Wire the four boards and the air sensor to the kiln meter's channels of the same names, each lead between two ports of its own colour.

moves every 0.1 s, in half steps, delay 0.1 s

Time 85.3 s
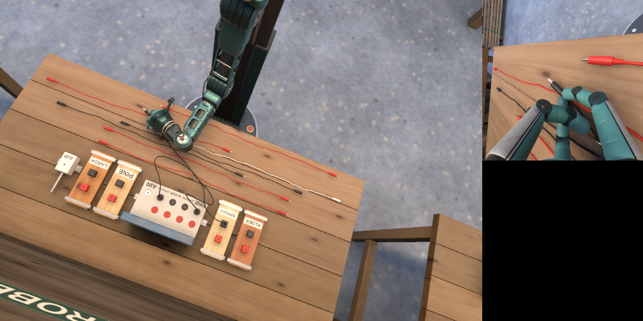C572 R451795380451572549551569449016t500529607i508504650m491505651e520753400

hold
Rt500500498m510494494
Ri485491488m516491489
hold
hold
Rt500500501i487492490
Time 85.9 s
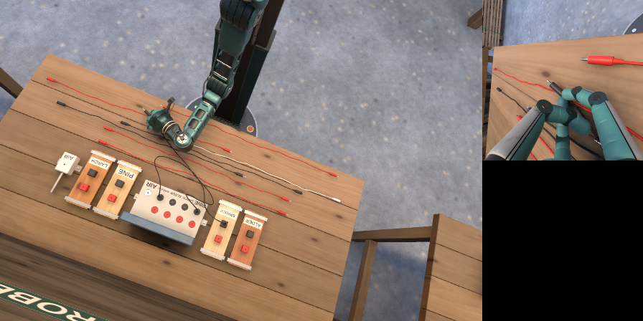C572 R451795380451572549551569449015t500530605i506504648m491505651e520753400

Rt500500502i487493491
hold
hold
hold
hold
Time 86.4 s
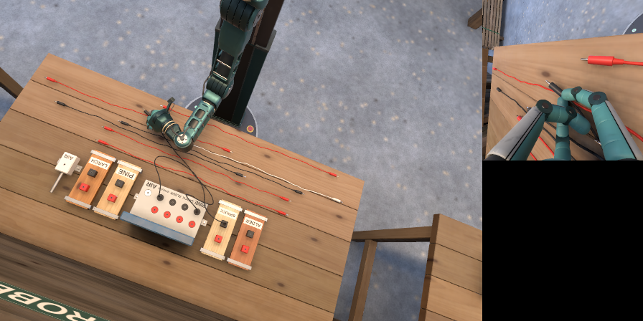C572 R451795380451572549551569449015t500529607i506504648m491505651e520753400

R502490501
R502478501
R500462500
R500454500
R499468502
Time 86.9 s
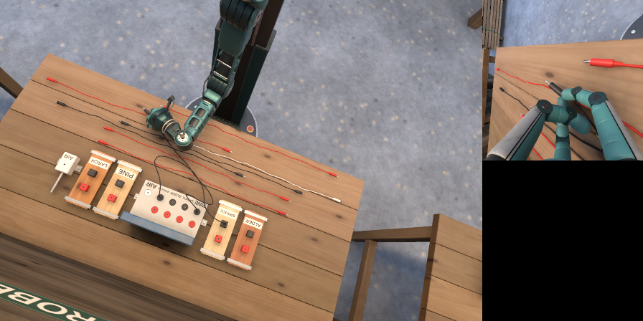C572 R451789380451572548551569449015t500530607i506504649m491505651e520753401

R500488500
hold
hold
hold
hold
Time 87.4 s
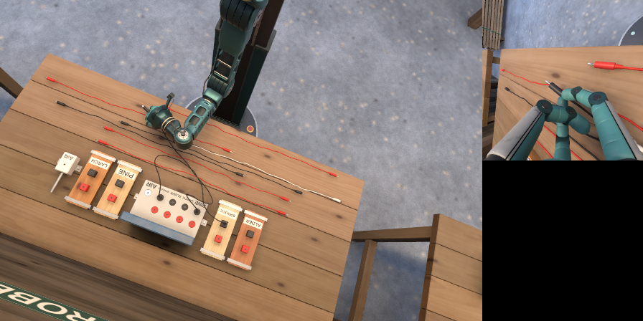C572 R451786380451572549551569449015t500529607i506504649m491505651e520753401

R500484500495502502500
R499466502489502504500
R501456503474502508500
R500454504459502512500
R502450505448504518500
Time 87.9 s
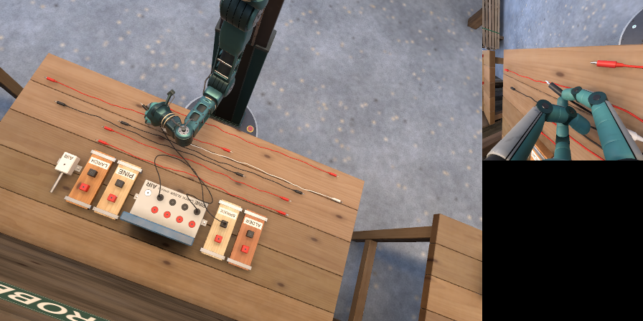C572 R451780380448576539548564439015t500530607i506504649m491505651e522753405

R501442507443504520500
R502438505439506518500
R501436503439506518500
R498434495440506516500
R494436484438504516500
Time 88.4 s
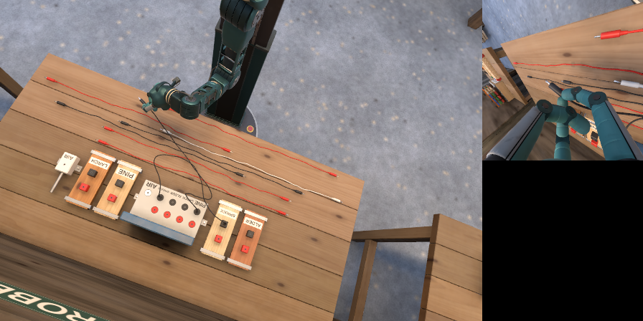C572 R451764380436577499536529411015t500529607i506504649m491505651e528754414

R490442460438502511500
R483452437439500509500
R475464416437500502500
R472476403436500495500
R470484394437502489500
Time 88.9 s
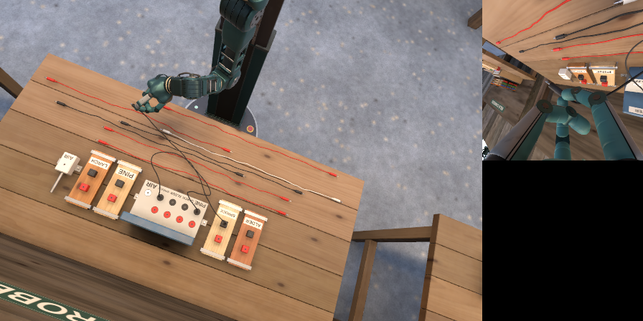C572 R447751366430562463534484407015t500530607i506504649m491505651e525754411

R470486392439502485500
R469486389439504479500
R468486387442504473500
R466484381445504466500
R465488380449504461500
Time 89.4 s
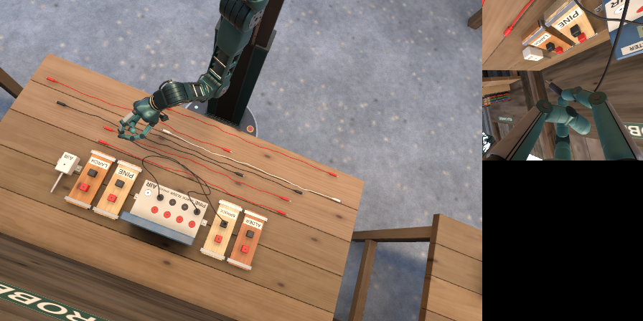C572 R439746337436543436524432431015t500529607i506504649m491505651e514752399

R465502380459508455500
R470524387469508448500
R481564425482510448500
R491600467493512453500
R499608493498508471500
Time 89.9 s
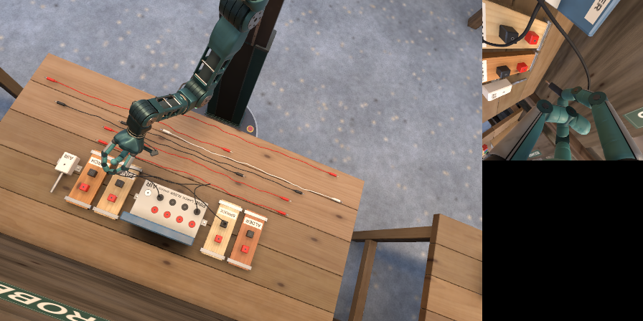C572 R431754307449545427481411458015t500530607i506504649m491505651e498743384

R502592501
R503570503
R502546501
R500524500500500500500
hold
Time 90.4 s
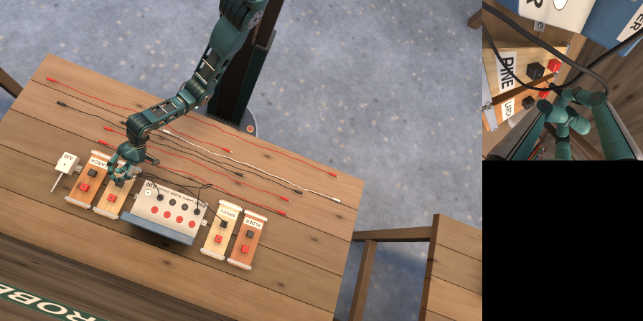C572 R431773307451549428472413460015t500529607i506504649m491505651e500745387

hold
hold
hold
R500502500500500496500
R502506501499500488500
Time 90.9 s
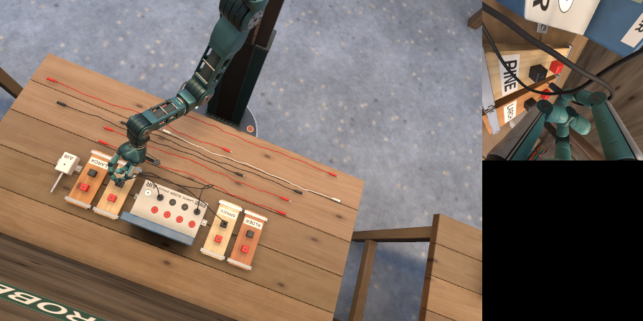C572 R431773307451549428471413460015t500530607i506504649m491505651e500745387

R502506501
R500506500
R500508500
R500508500
R500510500
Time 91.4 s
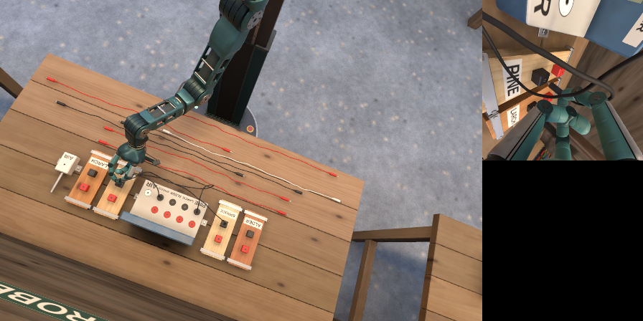C572 R431775307453551428468414460015t500529607i506504649m491505651e499744387

R500512500
hold
hold
hold
hold
R500508500
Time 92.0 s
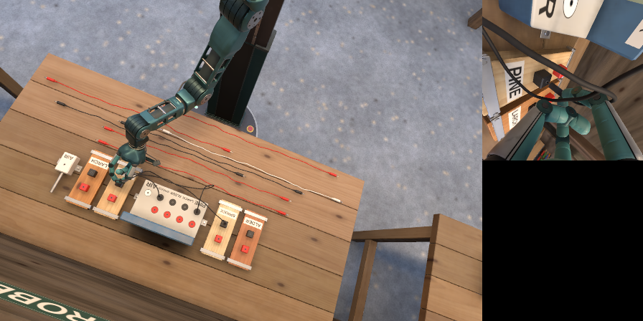C572 R431776307453550427468414461015t500530607i507504649m492505650e499745387

R502512501
R501518503
R502520501
R500520500
R502522501
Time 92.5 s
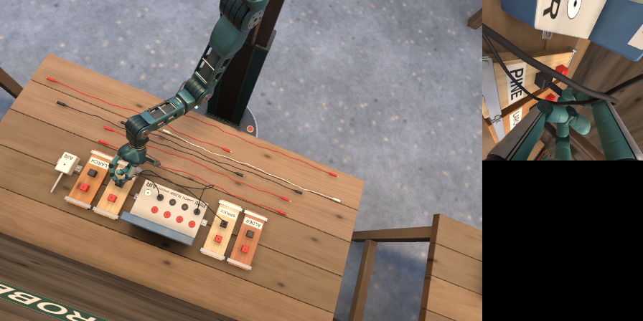C572 R431777307453550427468413461015t500529607i507504649m492505650e499745387

R501526503
R502530501
R502534501
R502530501
R500534500
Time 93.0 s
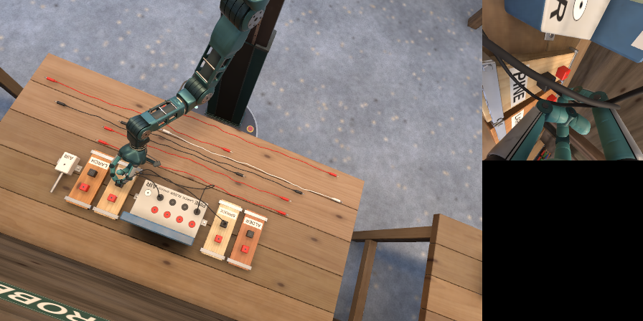C572 R431779307452548427469413462015t500530607i507504649m492505650e500745388

hold
R496504494501500498500
hold
R496506494
hold
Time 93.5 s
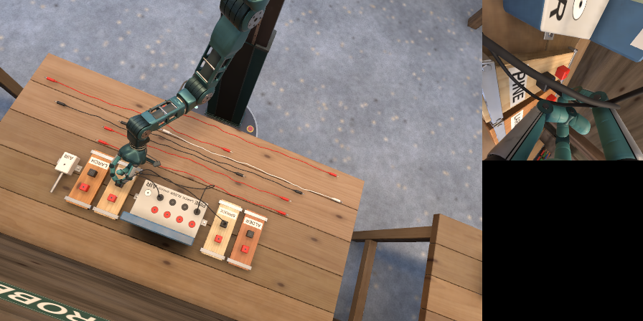C572 R431779307453548426469412463015t500529607i507504648m492504650e500745388

hold
hold
Rt500500499i507504500m495503499
Ri509505499m491505499
Rt500500501
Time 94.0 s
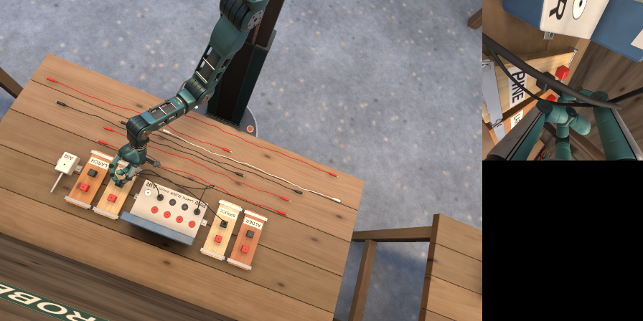C572 R431780307453548426469413463020t500530606i511506648m489506648e500745388

Rt500500501i511506501m491505499
Ri503502503m497502502
Ri498499503m501499503
Rt500500498i495497502m505497502
Ri496498502m504498502
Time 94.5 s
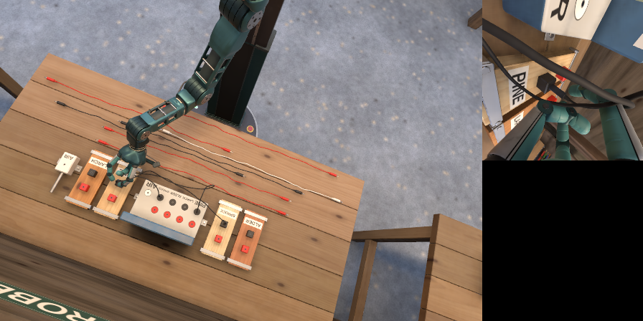C572 R431780307453549426469413462028t500530606i516509651m484509651e500745388

hold
hold
hold
R509484515t500500501
R519468531t500500502
R531448547
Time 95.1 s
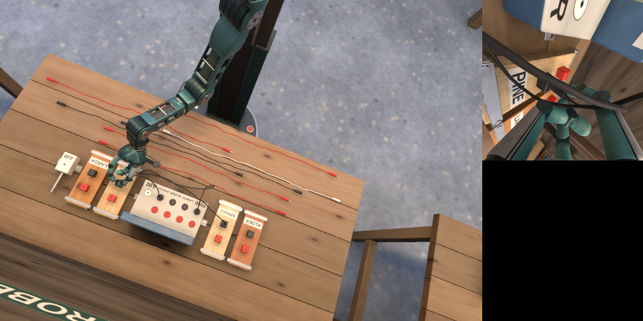C572 R431779308453549426469413462025t500530605i514508652m486508652e500745388

R538436561500500504500
R534432570502496525500
R519438575503490546500
R487456577514490557500
R454474580524494557500
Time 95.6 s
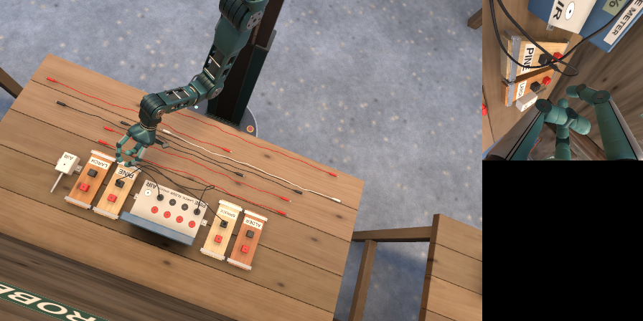C572 R438761326446539425490409459025t500530607i514508652m486508652e513752402

R437488575535494553500
R430496567542494548500
R430502561548494544500
R433502555552494541500
R436500552553492538500
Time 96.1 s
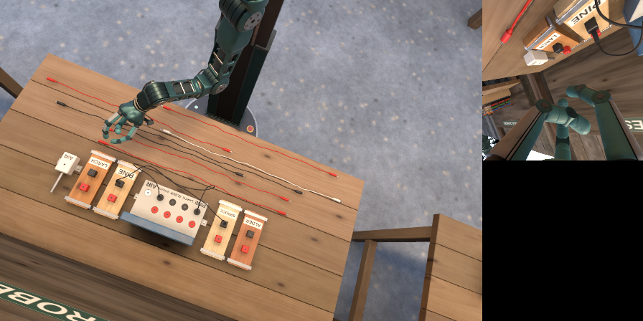C572 R421759345434538435531435431024t500530607i514508652m486508652e514752405

R437502550556492532500
R439502547559494529500
R442500546559494525500
R443500547561494521500
R443500547562494519500
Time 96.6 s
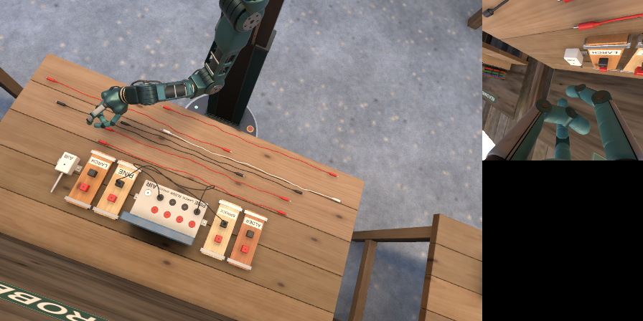C572 R405760358427550452549488413024t500530607i514508652m486508652e508751402

R445502543563494516500
R445502543563494511500
R443502542563494507500
R443506542564494505500
R444514540564494501500
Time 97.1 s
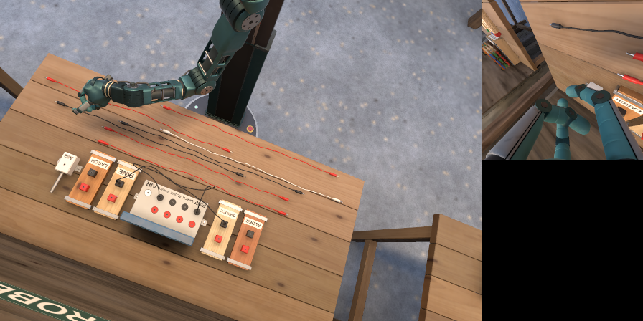C572 R390761371424562481553542426024t500530607i514508652m486508652e499748399

R447520539564496494500
R449526534562494489500
R452534528559492485500
R460536521551492484500
R469534514540494485500
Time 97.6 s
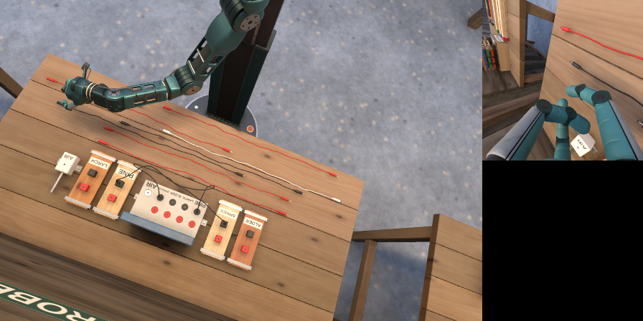C572 R376768381430570514562569463024t500530607i514508652m486508652e486741394

R481532509525496489500
R486528507
R492516503503498499500
R497504501
hold
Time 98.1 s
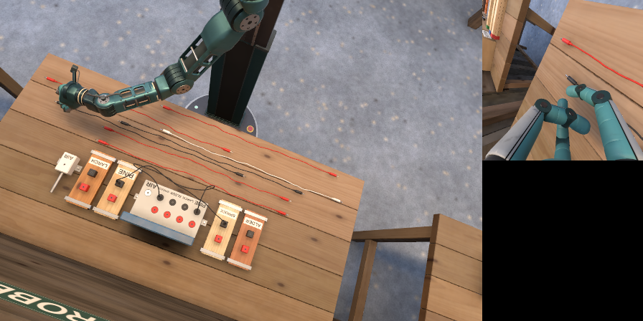C572 R372774383434571523567570477024t500530607i514508652m486508652e482737393

hold
R500502500
R500512500e500510500
R500526500e500526500
R502542501e500540500
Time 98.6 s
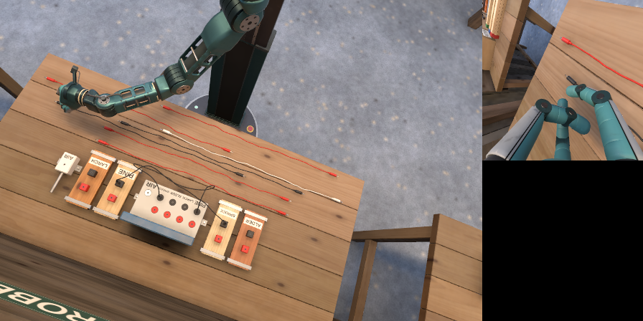C572 R372777384434571523567570476024t500530607i514508652m486508652e482740393

R500550500e500542500
R500550500e498542499
R500544500e498540499
R500532500e500540500
R500514500e502530501
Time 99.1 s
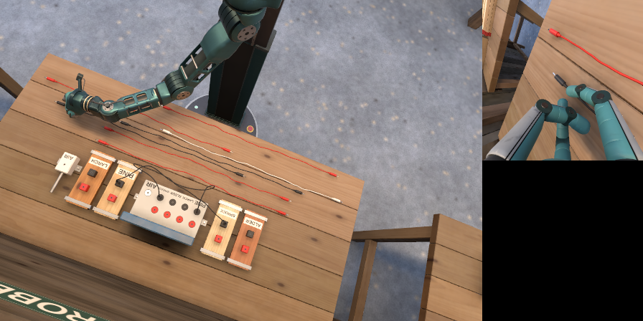C572 R372789384434571523567570476024t500530607i514508652m486508652e481751393

hold
hold
hold
hold
R482508505498500499500
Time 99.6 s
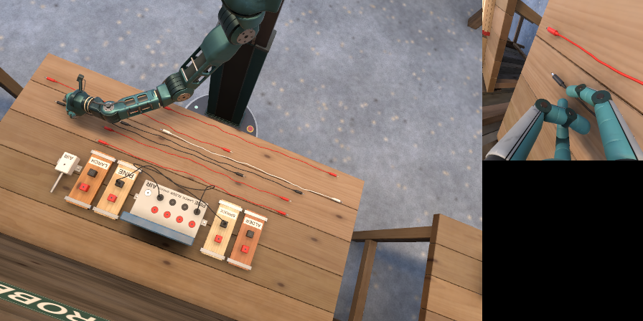C572 R372789384434571523567570476024t500530607i514508652m486508652e482753393

R466514511
R466516513499502497500
R476518509
R487518505500500500500
R497518501
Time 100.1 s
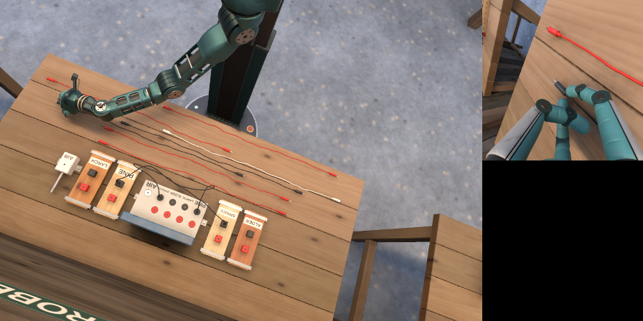C572 R365793386435573523568569475024t500530607i514508652m486508652e475747392

R501510498
R501508498i501501501m499501501
R500508500i502501502m498501502
Ri503502503m497502503
Ri491495499m509495499
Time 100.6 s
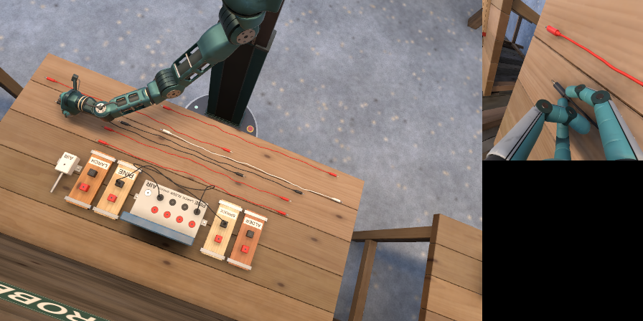C572 R365794386435572523568569475023t500530607i513507652m487507652e473745392

Ri482490488m518490488
Ri484491488
Ri488494491m512494491
Ri489494493m511495493
Ri489495494m510495494
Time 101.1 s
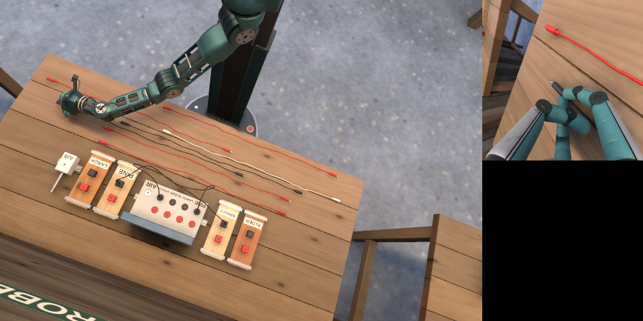C572 R365795386435572523568569475016t500530607i508505650m492505650e473745392

Ri489495494m510495494
hold
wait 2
R500498500
R500486500e502486501
R500468500e502468501
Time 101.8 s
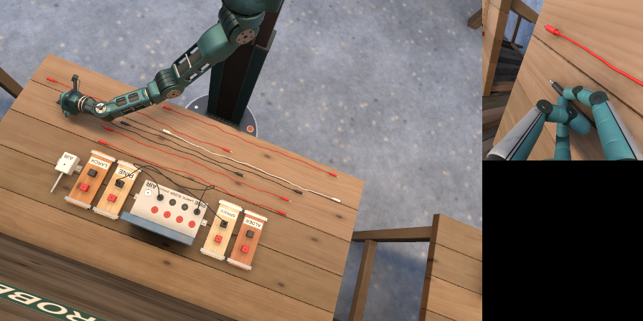C572 R365794386435572523568569475016t500530607i509505650m492505650e473745392

R500452500e502460501
R502446501e505462503
R502450501e504462502
R500458500e500458500
R498462499e500458500
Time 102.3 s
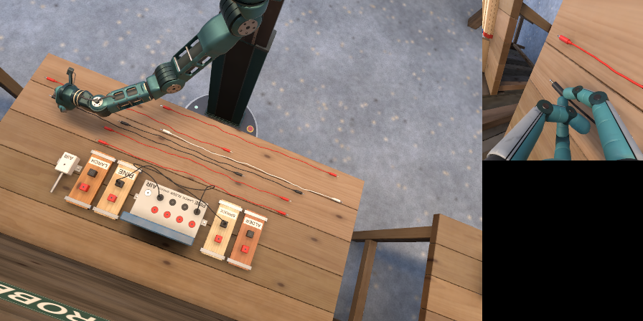C572 R365782386435572523568569475016t500530607i509505650m492505650e474736392

R499458497e500460500
R501458498e502460501
R502466501e498456499
R502482501e496462498
hold
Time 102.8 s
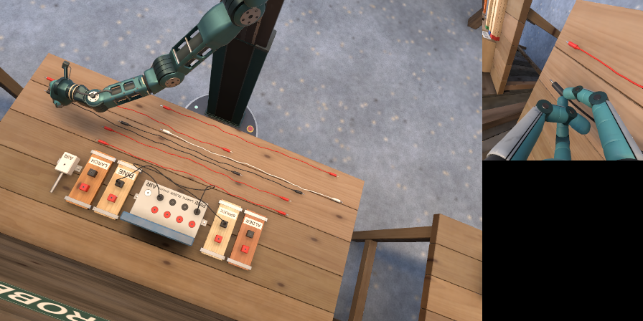C572 R365773386435572523568569475016t500530607i509505650m492505650e473723392

hold
hold
hold
R506482496497500501500
R514462489493500506500
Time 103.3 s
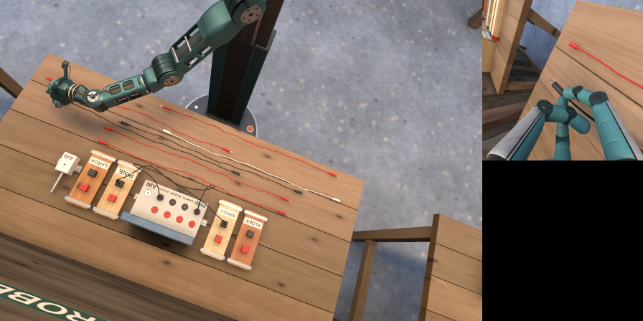C572 R365773386435572523568569475016t500530607i509505650m492505650e473723392

R530454478478502514500
R545458468464506521500
R564462457450506523500
R573464446442506522500
R580470440438506516500
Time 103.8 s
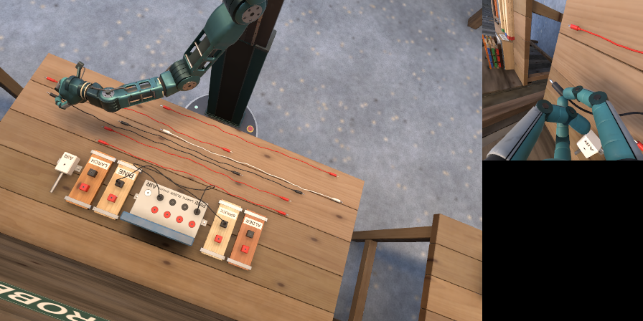C572 R379761375424565501555565448016t500530607i508505650m492505650e491736396

R581476438438504511500
R582482436436504506500
R582484436435504499500
R582486436436502495500
R582486436436502491500
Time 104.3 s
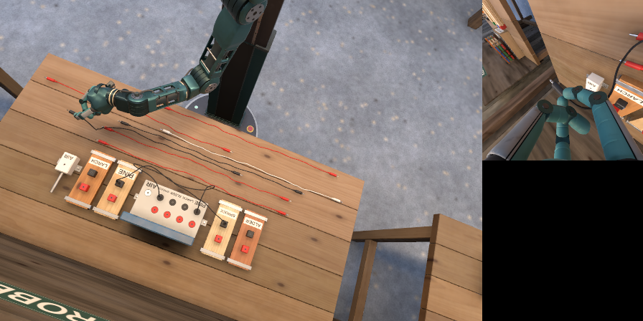C572 R398756359420554472550531419016t500530607i508505650m492505650e505742398

R583486435436502486500
R584486433438502482500
R586488432439502479500
R586486432442502473500
R588486428442502469500
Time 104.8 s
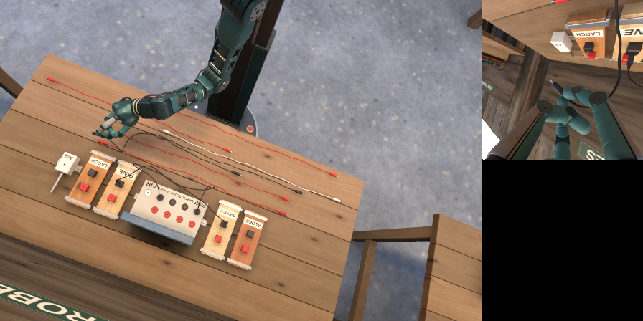C572 R424751339427540445546469417016t500530607i508505650m492505650e516745402

R591484425443500465500
R595484423448500461500
R598482422454500457500
R599482418459500455500
R601482414463498452500
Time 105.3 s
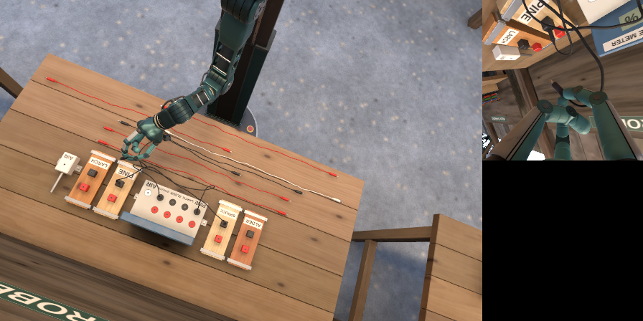C572 R450747318439534429524422442016t500530607i508505650m492505650e519745399

R601484414472498450500
R603486415481496450500
R602496412491494452500
R596512416501496454500
R568554439515500458500
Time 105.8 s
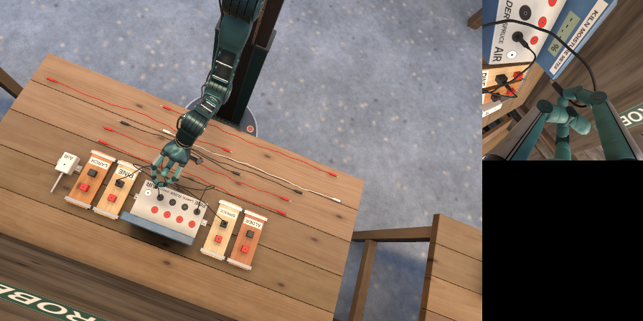C572 R477746296457546423488412454016t500530607i508505650m492505650e517740384

R536594464523504464500
R513604486516504479500
R502590496
R499568502
R499546502
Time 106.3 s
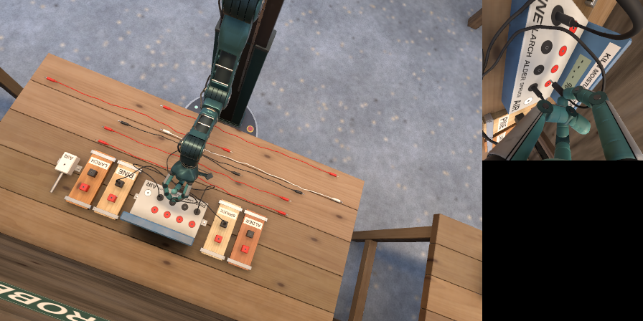C572 R482768291464561430472421446016t500530607i508505650m492505650e517739381

R500522500
R500508500
R500500500
hold
hold
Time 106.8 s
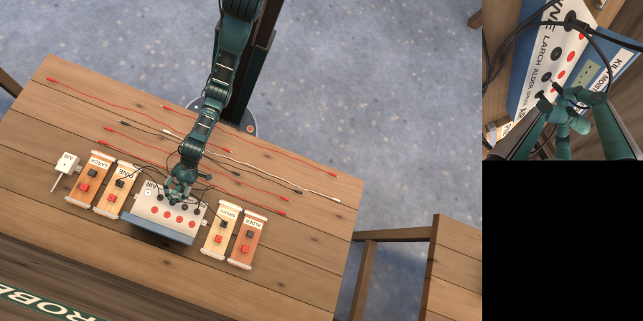C572 R482772291464561429472421446016t500530607i508505650m492505650e518740383

hold
R499504497505500498500
R499508497511500496500
R499506497509500495500
R500506500
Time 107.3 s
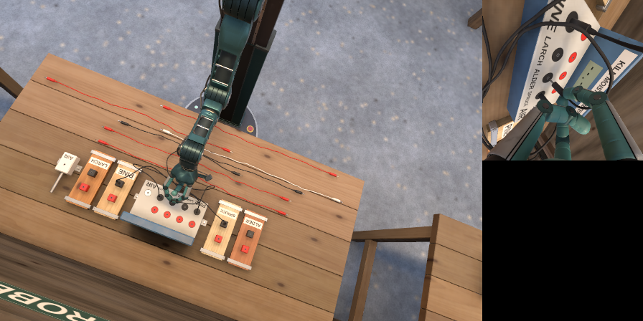C572 R482773291465565432471424442016t500530607i508505650m492505650e517739380

R500506500
R500508500
R500510500
R500512500
hold
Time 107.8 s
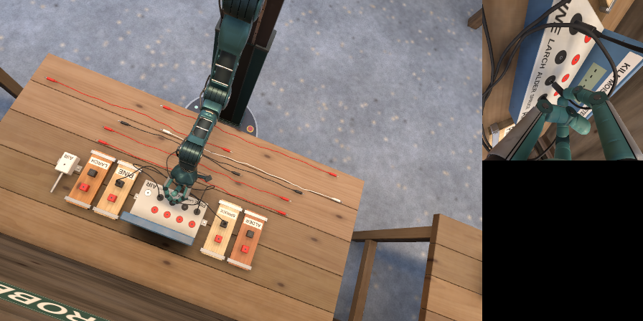C572 R482775291466565432471424442016t500530607i508505650m492505650e517739381

hold
R500506500502500501500
R500506500
hold
hold
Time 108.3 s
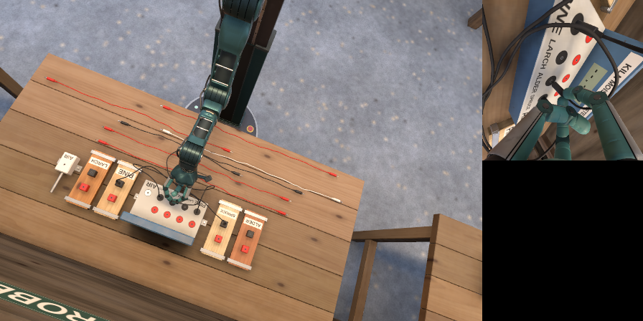C572 R482775291465565432471424442016t500530607i508505650m492505650e517739381

R500510500
R500516500
R499518502
R501518503
R501522503
R502524501
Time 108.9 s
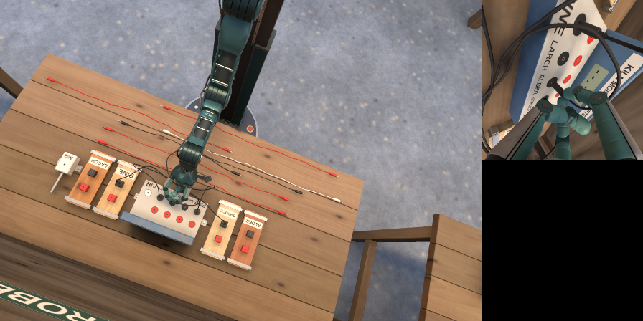C572 R482777291465564432471423442017t500530607i509505650m492505650e517739381

R500528500
R499532502
R500530500
R501532503t500500498
R501534503
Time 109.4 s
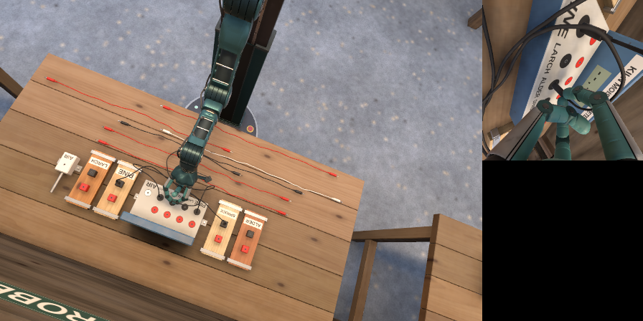C572 R482778291465563431472423443017t500530607i508505649m491505649e517739381

hold
R498504495500500500500
hold
R497508492503500499500t500500501
hold
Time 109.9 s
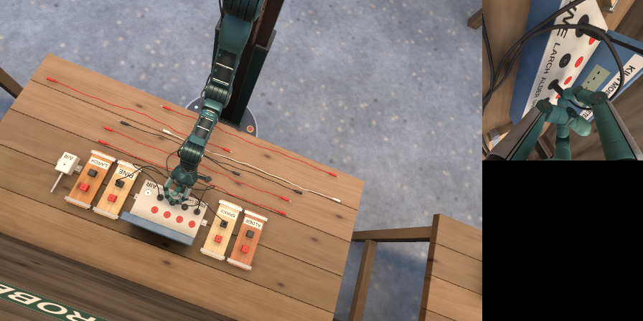C572 R482778290464562431472422444016t500530605i508505649m491505649e517740382

R499508497
hold
Rt500500501i509505499m491505499
Rt500500499
Ri509505499m491505499
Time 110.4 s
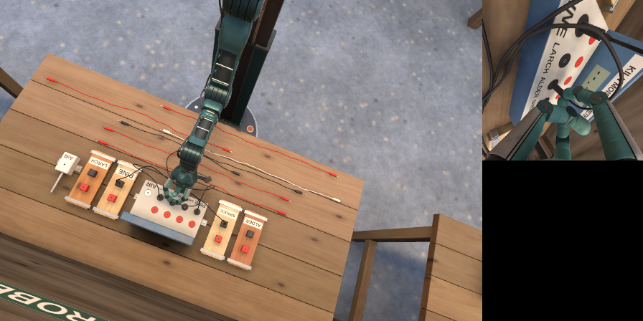C572 R482778290465563431472423444020t500530606i511506648m489506648e517739382

Ri507504500m493504500
Ri501500503m500500503
Ri497498503m504498503
Rt500500501i495497502
Rt500500502i497498502m503498502
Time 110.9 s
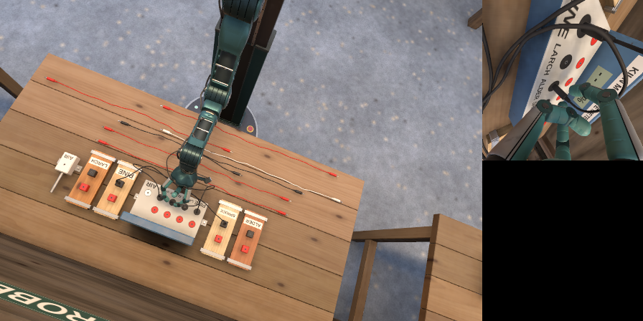C572 R482779290465563431472423443028t500530605i516509651m484509651e517739381

hold
hold
hold
R507482514
R513462528
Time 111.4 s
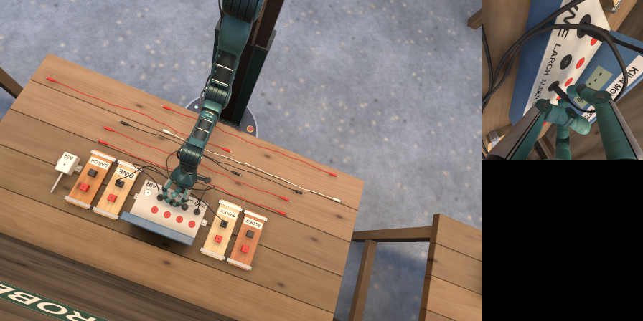C572 R482779290465564431472423443026t500530607i514508653m486508653e517740382

R522438543
R530424555496502498500
R535420562482508487500
R542426566469516472500
R556450565468520459500
